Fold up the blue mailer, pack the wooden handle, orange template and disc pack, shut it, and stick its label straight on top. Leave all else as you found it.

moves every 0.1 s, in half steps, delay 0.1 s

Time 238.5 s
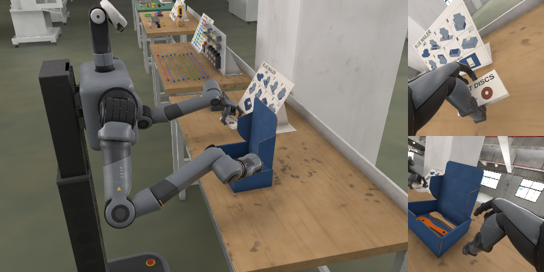C528 R536689541511583554578459547052t517499624i528593625m506544575r487540567e430679475 L529701676503600502417504444040t516493619i527418615m506455563r486457556e425679644

L444478415500510500500
L444482411500510498500
L446482409500510498500
L454484411500510500500
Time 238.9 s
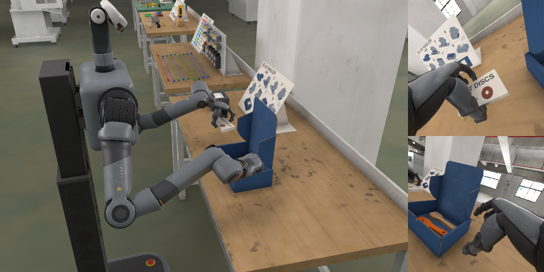C528 R536689541511583554578459547052t517499624i528593625m506544575r487540567e430679475 L517696657505600502414506450040t517493619i527418615m506455564r486457556e413684637

L462486409500510500500e464508479
L476488405500510500500e476502497
L488490404498510500500e492498504
L504494402498508500500e510502490
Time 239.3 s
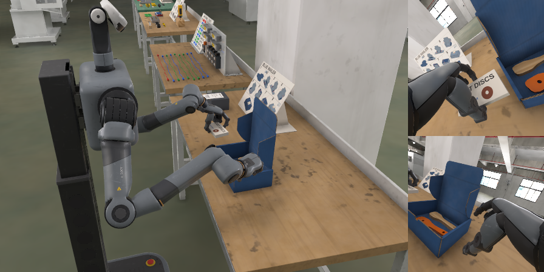C528 R536689541511583554578459547052t517499624i528593625m506544575r487540567e430679475 L510693638506600503410507456040t517493619i527418615m506455564r486457556e405686633

L516496398500508498500e528500497
R500500498 L528498399500508498500e542496503
L534498403500508500500e554490507
L540498405498506500500e566486505
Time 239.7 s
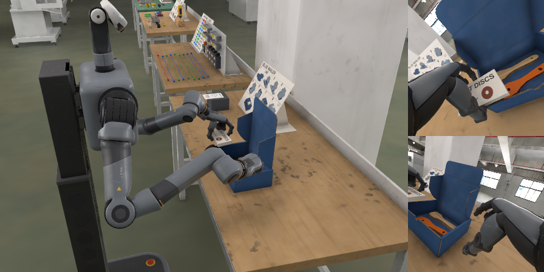C528 R536689541511583554578459547052t517499624i528593625m506544575r487540567e430679475 L515692616508600503408508462040t517493619i527418615m506455564r486457556e410686632

L544498411498504500500e574480506
L552500413e582474504
L554500419e584466504
L533500451e554476503
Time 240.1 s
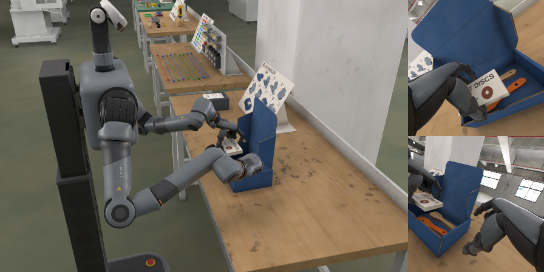C528 R536689541511583554578459547052t517499624i528593625m506544575r487540567e430679475 L525692596508600502407508464040t517493619i527418615m506455564r486457556e427681633

R500500502 L510498484e518492504
hold
Lt501483498
hold
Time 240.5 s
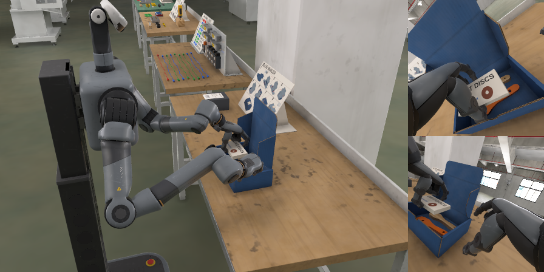C528 R536689541511583554578459547052t517499624i528593625m506544575r487540567e430679475 L528692592508600502407508464040t517493619i527418615m506455564r486457556e434678634

hold
L518532506502500496500
L534566513502500492500
R500500500 L536580513
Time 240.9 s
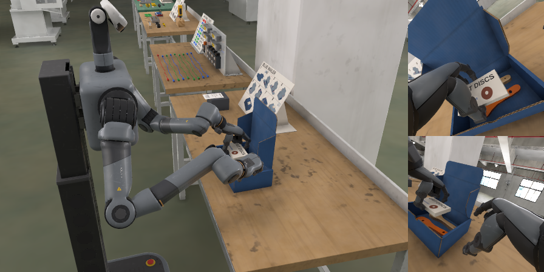C528 R536689541511583554578459547052t517499624i528593625m506544575r487540567e430679475 L531697593510599503407510464040t516493619i527418615m506455564r486457556e434678634

L530576509500500496500
R500500498 L522562504500500496500
L512550500500500496500
L506536500
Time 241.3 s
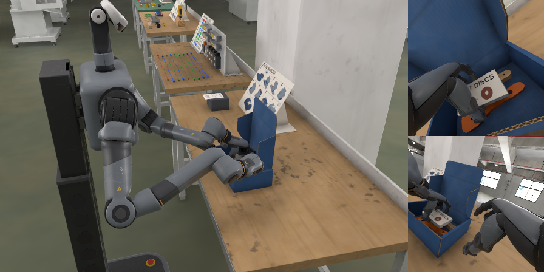C528 R536689541511583554578459547052t517499624i528593625m506544575r487540567e430679475 L537712595512599503408513464040t516493619i527418615m506455564r486457556e433679634

L502526500
Le500498506
hold
L500498502
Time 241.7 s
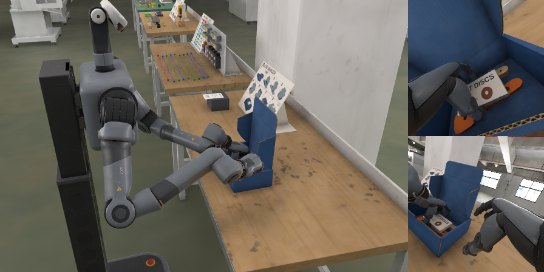C528 R536689541511583554578459547052t517499624i528593625m506544575r487540567e430679475 L537717595513599503408514464040t516493619i527418615m506455564r486457556e432679634

Lt504483499
Lt504479498i499517496
L498500500t505468495i498526492
L500502500t503474496i498521494
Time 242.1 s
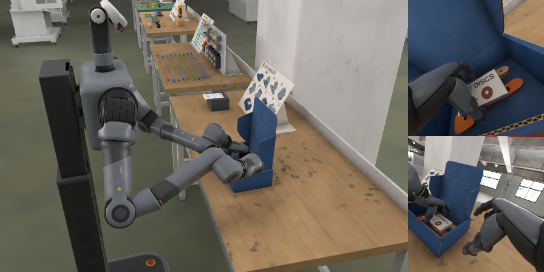C528 R536689541511583554578459547052t517499624i528593625m506544575r487540567e430679475 L537717595513599503408514464040t517493619i527418615m506455564r486457556e432679634

Lt501491500i500508499
Lt500501501i500500501
Lt500502502i500499502
Lt500502504i500498504
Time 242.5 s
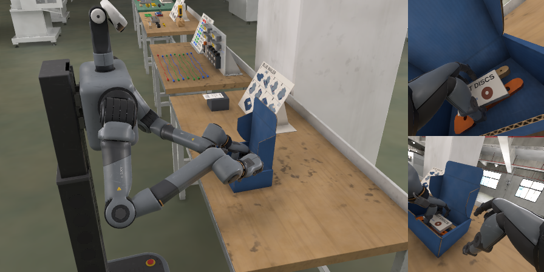C528 R536689541511583554578459547052t517499624i528593625m506544575r487540567e430679475 L537717595513599503408513464042t516494619i527417616m506455564r486457556e432679634

Lt501502504i500498504
Lt501504503i500494508m500500502r500501502
R500500502 Li500494506m500501505r500501505
Lt501503500m500502507r500501505
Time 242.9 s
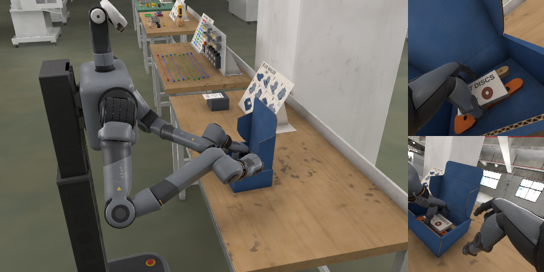C528 R536689541511583554578459547052t517499624i528593625m506544575r487540567e430679475 L537717595513599503408513464048t517498624i527411623m506455565r487458557e432679634

Lt500503500m500501507r500501505
Lm500500506r500501505
Lr500501504
Lt500499500r500501503
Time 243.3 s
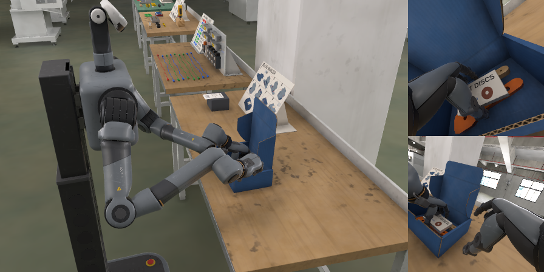C528 R536689541511583554578459547052t517499624i528593625m506544575r487540567e430679475 L537717595513599503408513464052t517501624i528409625m506456573r487459564e432679634

Lt500498500m500500501
Lm500500501
R500496502 L498496500
R498478516498508492500 L498474500t500499500
R495458532494514484500 L496450500
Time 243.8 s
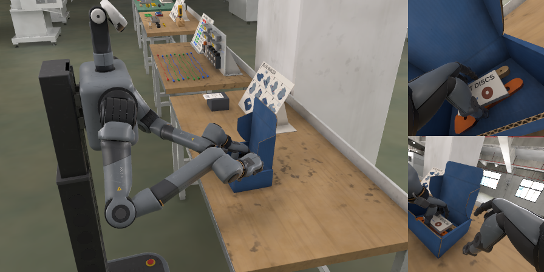C528 R536688541512583554578458546052t517499624i528593625m506544575r487540567e431679475 L537716595513599503408513464050t517500624i528409625m506456575r487460566e432679634

R491446542494518480500 L490430500
R493444542494520480500 L484422500
R493448540494518480500 L478424504504504494500
R495448540494518480500 L470432509506508486500e483500530
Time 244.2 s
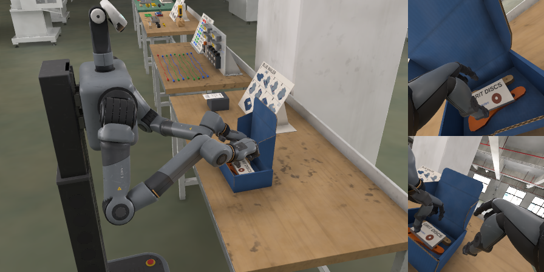C528 R536677550531582547577449538052t517499624i528593625m506544575r487540567e427683484 L535701595514599503408514464050t517499624i528409625m506456575r487460566e433679635

R495448540494518482500e495514554 L462446515506510480500e465502543
R495446542494518482500e505506532 L457454523509512476500
R495446542494518480500e512504520 L455458525511514474500
R495452538494518480500e516506518 L458464521509514474500
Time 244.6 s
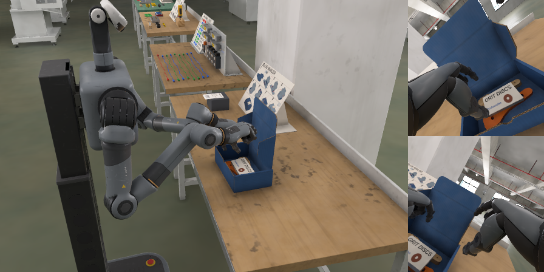C528 R535665558548579539574440530052t517499624i528593625m506544575r487540567e426686495 L527689599530595508409531474050t517499624i528409625m506456575r487460566e426679643

R497470524e512504512 L474478513506508484500
R500490506498504496500e504500502 L492492504
hold
L502502496
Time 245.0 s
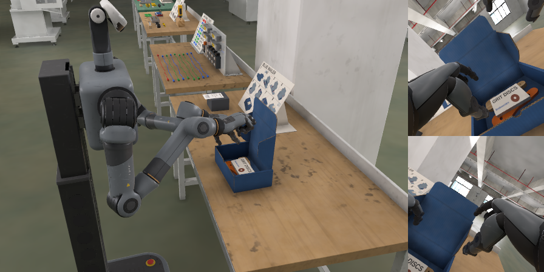C528 R535659562557575533571435527052t517499624i528593625m506544575r487540567e429687498 L522685602540591509411541479050t517499624i528409625m506456575r487460566e418678650

hold
hold
R498500502
R498500504 L498500502
